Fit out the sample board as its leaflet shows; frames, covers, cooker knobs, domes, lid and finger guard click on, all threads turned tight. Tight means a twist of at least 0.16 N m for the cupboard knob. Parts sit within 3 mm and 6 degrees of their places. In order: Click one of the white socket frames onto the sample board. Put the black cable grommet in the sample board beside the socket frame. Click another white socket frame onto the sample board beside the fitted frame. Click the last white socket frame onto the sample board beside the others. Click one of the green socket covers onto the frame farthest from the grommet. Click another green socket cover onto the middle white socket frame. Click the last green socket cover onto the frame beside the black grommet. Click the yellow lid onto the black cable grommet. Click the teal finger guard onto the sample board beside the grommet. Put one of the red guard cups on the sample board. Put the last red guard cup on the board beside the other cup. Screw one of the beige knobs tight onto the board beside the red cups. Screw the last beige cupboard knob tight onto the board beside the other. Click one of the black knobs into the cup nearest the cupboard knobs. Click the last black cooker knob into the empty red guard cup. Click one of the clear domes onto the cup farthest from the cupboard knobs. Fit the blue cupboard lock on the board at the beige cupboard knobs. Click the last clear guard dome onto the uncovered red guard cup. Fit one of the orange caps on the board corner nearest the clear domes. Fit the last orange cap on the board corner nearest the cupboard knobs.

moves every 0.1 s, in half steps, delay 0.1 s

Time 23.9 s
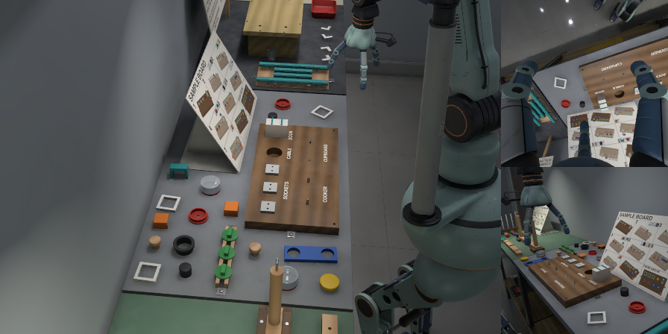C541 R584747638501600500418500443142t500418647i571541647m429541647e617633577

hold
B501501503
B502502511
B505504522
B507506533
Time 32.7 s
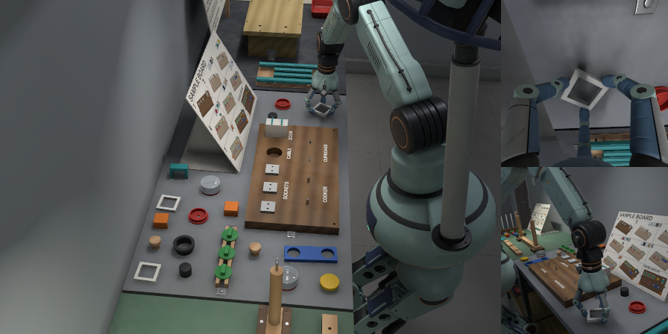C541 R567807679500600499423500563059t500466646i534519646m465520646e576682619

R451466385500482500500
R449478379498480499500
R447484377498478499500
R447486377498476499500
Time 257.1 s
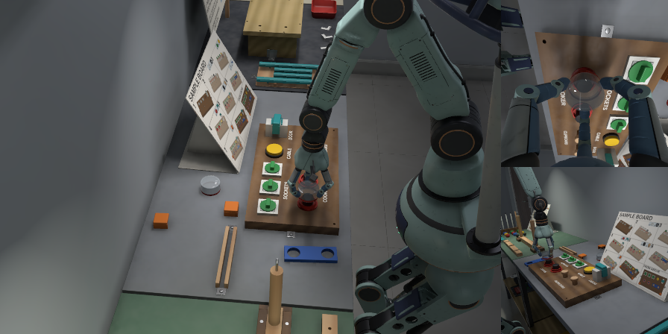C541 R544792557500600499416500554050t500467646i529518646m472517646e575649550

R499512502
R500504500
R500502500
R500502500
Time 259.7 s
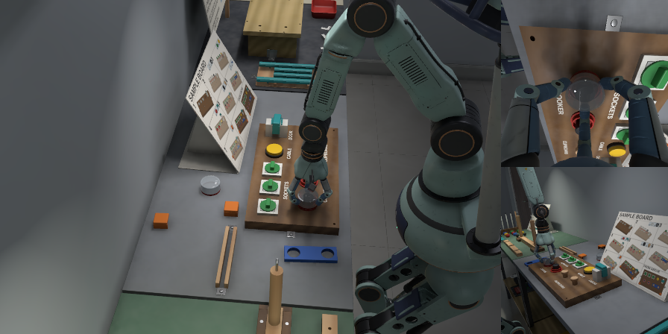C541 R545801559500600500417500555050t500468646i529518646m472517646e568655552

R500500500
R500498500
R500498500
R500498500
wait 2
R500498500500502500500t500514495i482489493m517490493
Rt500499500i499500500m501500500
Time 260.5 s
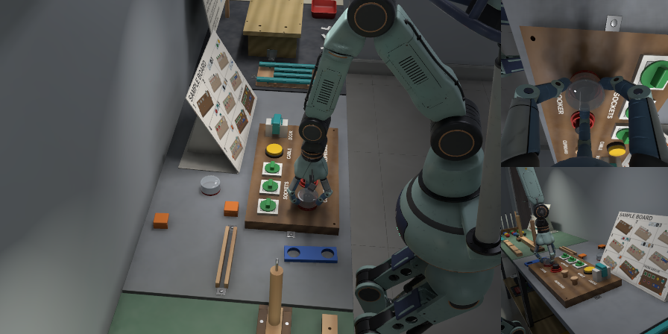C541 R545800559500600500417500555050t500468646i529518646m472517646e568654552

Rt500498500i502501500m498501500
R500496500500498500500t500496500i503502500m497502500
R497480498500488500500t500490500i508504500m491505500
R488464489500474500500t500479500i518509500m482510500
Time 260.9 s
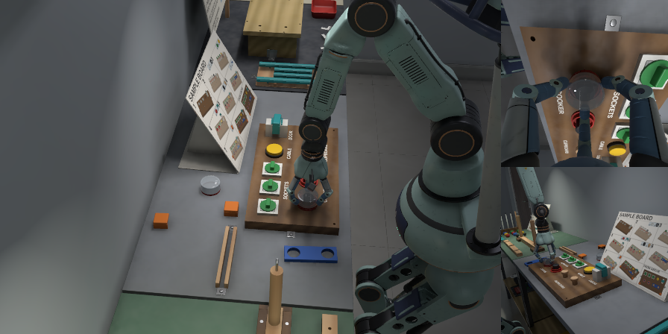C541 R545800559500600500417500556055t500465646i531519647m469518646e568654552

R467466470500448500500t500483500i515508500m485508500
R448478453500426500500t500490500i509505500
R447492440500414500500
R464502435498410499500
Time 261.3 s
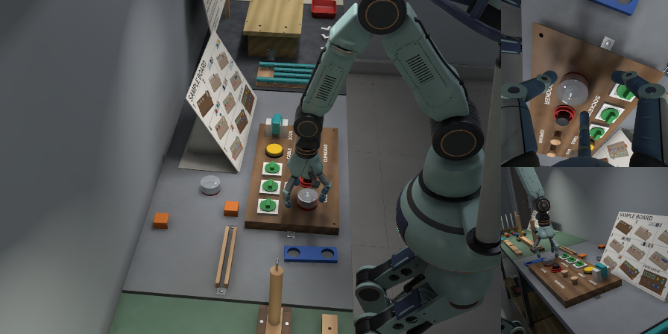C541 R540794554500600500404500530091t500446646i546527647m454526646e572651547

R483506432498410499500
R500506430500410500500
R515506431500410500500
R523506430500410500500
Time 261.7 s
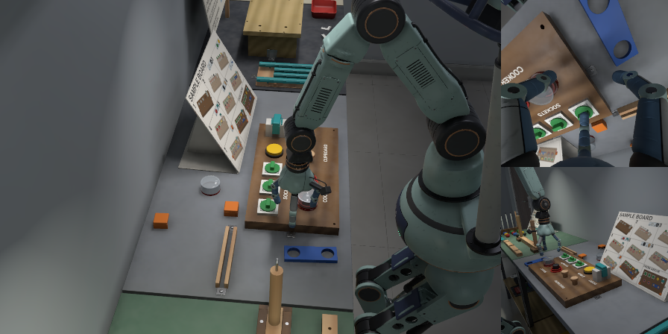C541 R533794540501600500407501464093t500445646i547528647m453527646e569653540

R527508430497410500500
R530510430498412499500
R531522433500420500500
R526532439500430500500
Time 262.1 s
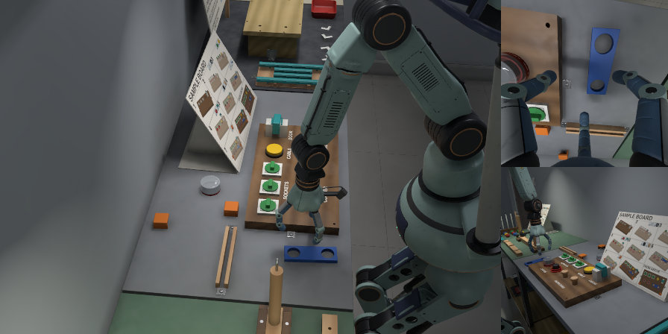C541 R539796523501600501458501409093t500445646i547528647m453527646e569653532

R516536462498454499500
R509534484498476499500
R504524495
R500512500499498502500
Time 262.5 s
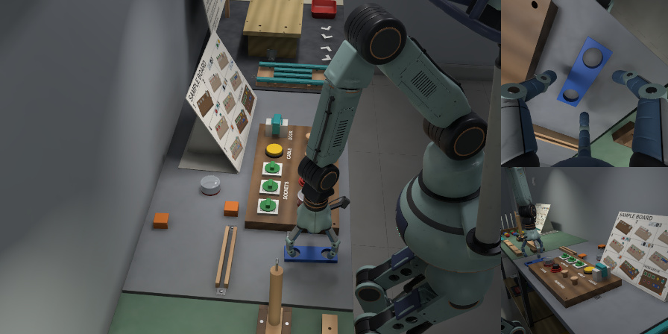C541 R543802515501600501493501400093t500445646i547528647m453527646e565657526

hold
hold
hold
R501518498t500506501i496497500m505497501
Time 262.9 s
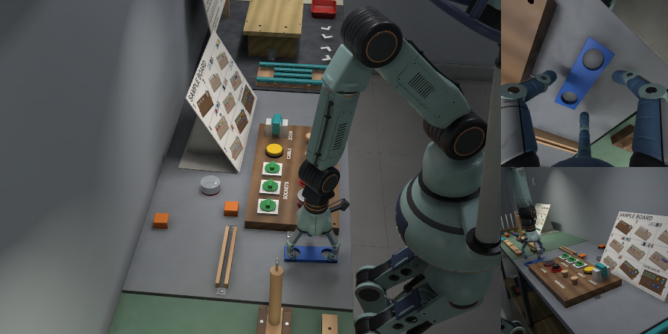C541 R543805515500600500496500400093t500445646i547528647m453527646e564658526

R501536498
R498534499t500505500
R498524499500502500500t500504500i496498500m504498500
R500512500t500505500i496498500m504498500
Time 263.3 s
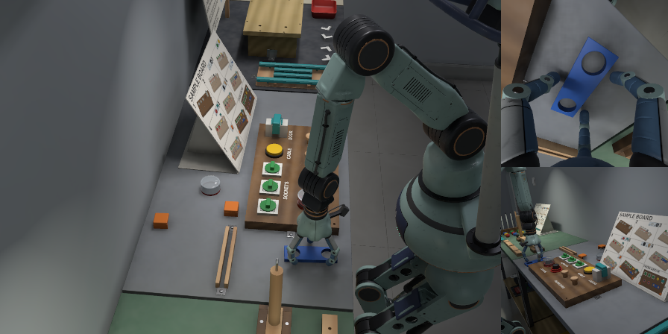C541 R543810514501600500496500400084t500451647i544525647m457525647e560663524

Rt500505500i496498500m504498500
Rt500505500i496497500m504498500
Rt500505500i496497500m504498500
Rt500505500i496497500m505497500
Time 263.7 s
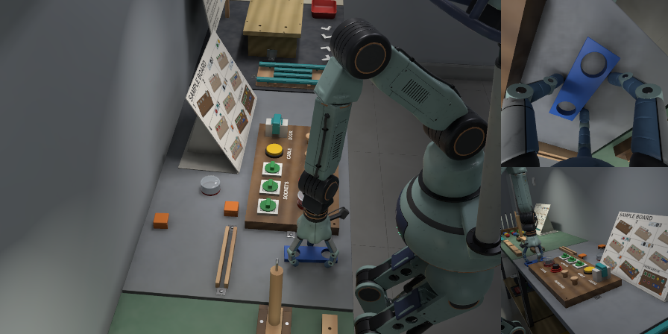C541 R543812514500600500495500400077t500456647i541524647m460523647e559664524

Rt500505500i496498500
Rt500506500i496498500m505497500
Rt500500499i496498500
Ri496497500m500499500
Ri496497500
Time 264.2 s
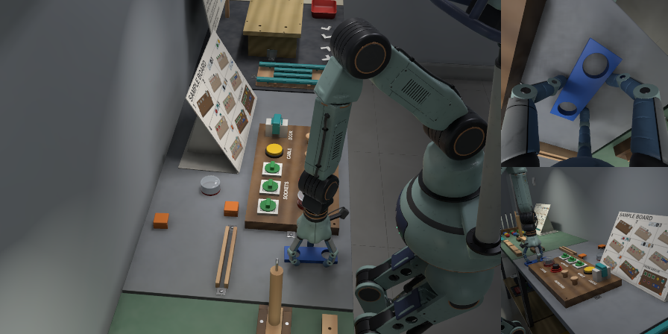C541 R543812514500600500495500400068t500461647i538522647m463522647e559664524

Ri496497500
Rt500500501i496497500
Ri495497500
hold
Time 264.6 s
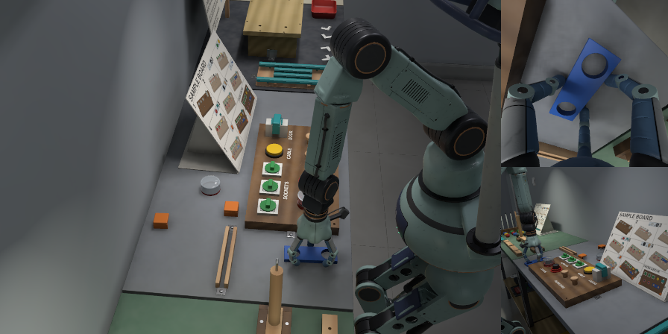C541 R544812514500600500495500400068t500459646i536521647m463521647e559664524

hold
R497500500500500500500i495497500
Rt500504499i496497499m504498499
Rt500509498i492495498m510495498
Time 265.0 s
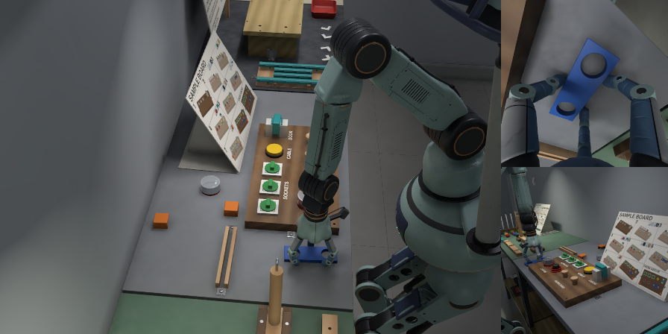C541 R544812514501600500495500400067t500458647i534520647m462521647e559664524

Rt500513496i488492496m515492496
Rt500513497i488491496m512492497
Rt500515497i488489496m508492498
R500496500t500514497i492489497m504491499
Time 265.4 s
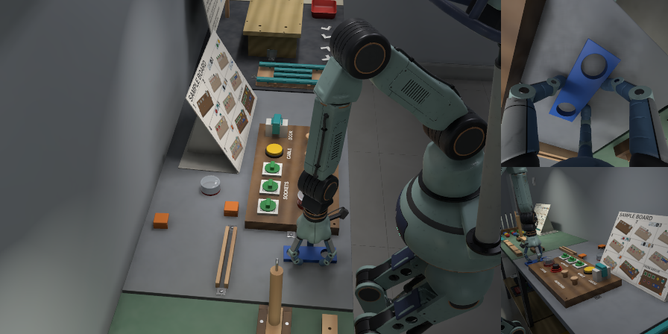C541 R543812514501600500495500400055t500460646i527519645m472520645e558664524

R500476500i494489498
R499452504i495489498m504490498
R502428524500510500500
R505416554500522500500i496488497m504490498
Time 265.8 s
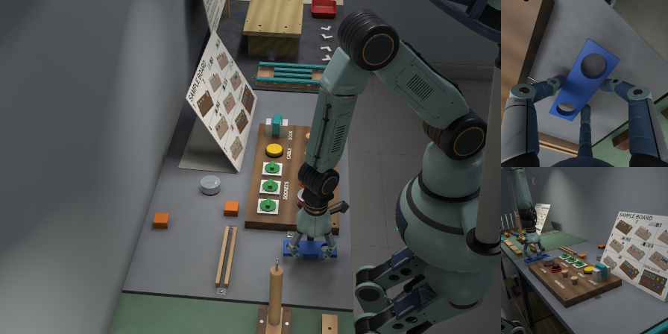C541 R543806515500600500495500400055t500460647i526519646m471519646e562660525

R505436589500536500500
R506464618501546498500
R507482630501554498500i497488497m502490498
R506488635501562498500
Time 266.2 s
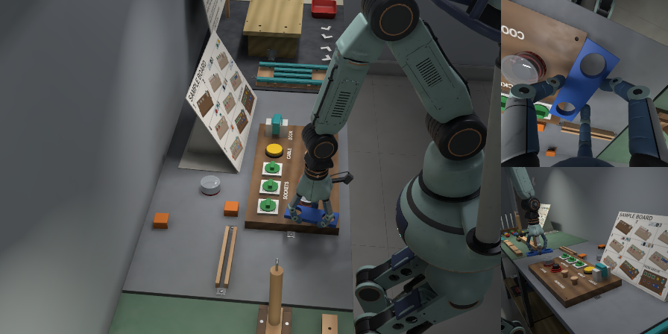C541 R544793532500600500471500404055t500460647i527518646m471518646e574649537

R508490636501566498500
R508490636503568500500
R509492634503568500500i498488498m501490498
R507492633503568500500
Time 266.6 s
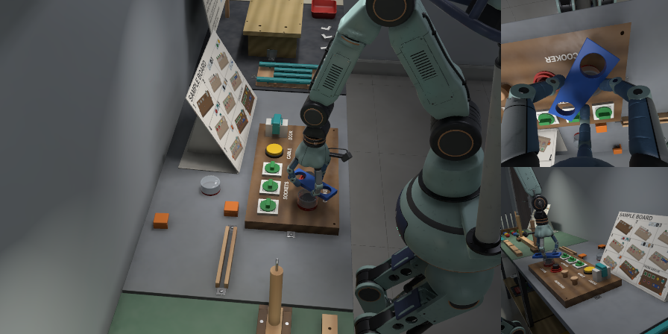C541 R546791560500600499430500429055t500459647i527517645m471518646e577648551

R508490636503568500500
R508492636501564498500
R508494636501560498500
R507496633503556500500
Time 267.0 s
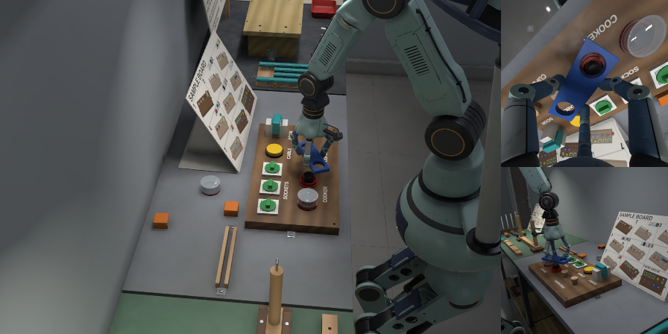C541 R547788592500600498403500476055t500459647i527517646m471517645e579649563

R508508619504548498500
R508520602504538498500
R503530565503524500500
R501534528500512500500
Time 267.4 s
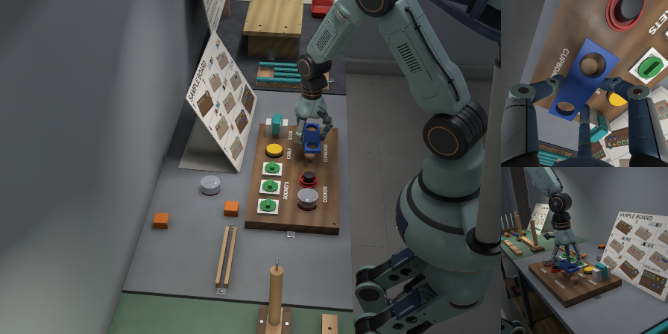C541 R549791616500600499400500508055t500459647i527517646m471517645e578655576

R500526507
R499514502503502500500
R500506500
hold
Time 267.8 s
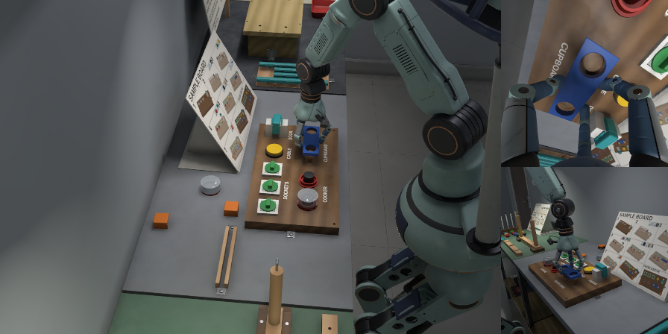C541 R548795618501600500401501512055t500459647i527517646m471517645e576659581

R500502500
Rm500491499
R500500500
hold
hold
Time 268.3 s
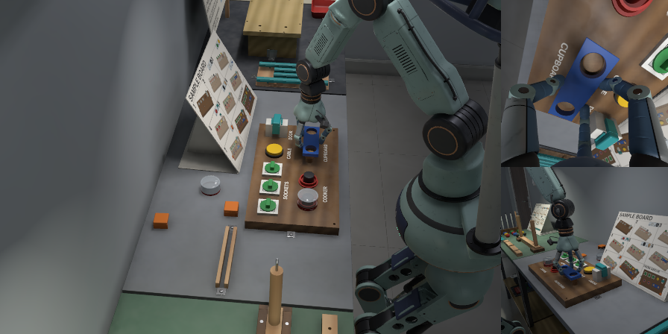C541 R548796618501600500401501512055t500459647i527517646m471517646e576659581

R498504499500498500500
R497508498
R497510498
R498510499
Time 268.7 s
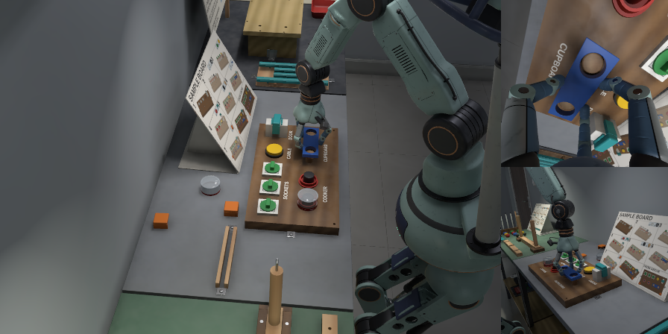C541 R548796618501600500401501511055t500459647i527517646m471517646e575660581

R500510500
R500512500
R500512500
R500510500
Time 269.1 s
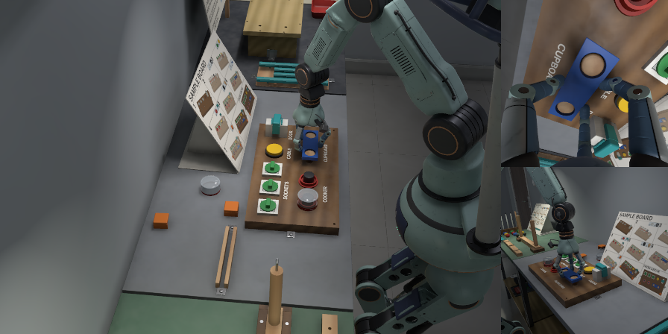C541 R548799618501600500401501511055t500459647i527517646m471517646e574661582

R500510500
R500512500
R500512500
R500510500
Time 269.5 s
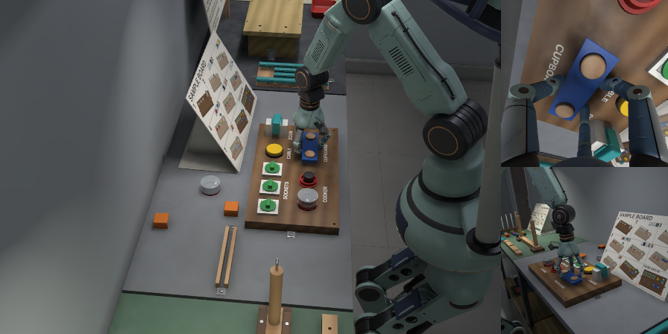C541 R548802618501600500401501511055t500459647i527517646m471517646e573663583

R500510500
R500512500
R500512500
R502510501
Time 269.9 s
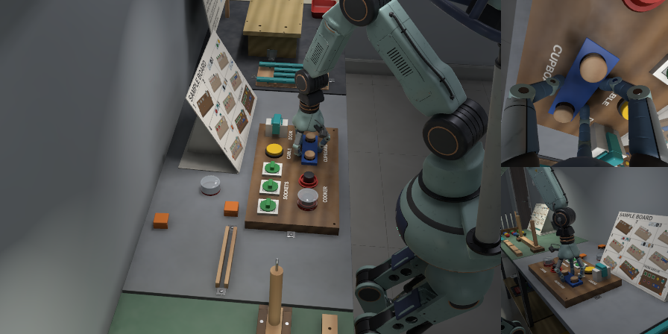C541 R548804618501600500401501511055t500459647i527517646m471517646e572665584

R500500500
hold
R500500500
hold
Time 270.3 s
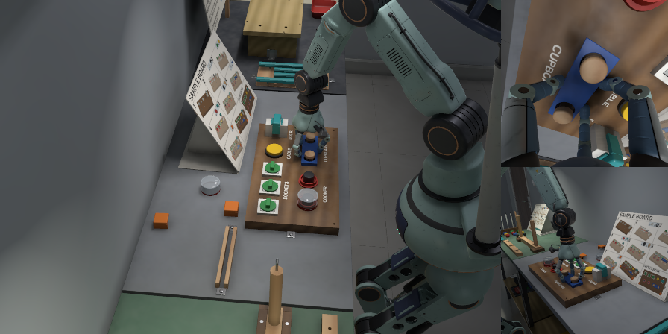C541 R548804618501600500401501511055t500459647i527517646m471517646e571665584

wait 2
Rt500515496i495494498m502495499
Rt500507499i499496500m500496500
Rt500499500i501500500m499500500
Rt500497500i503500500m498501500
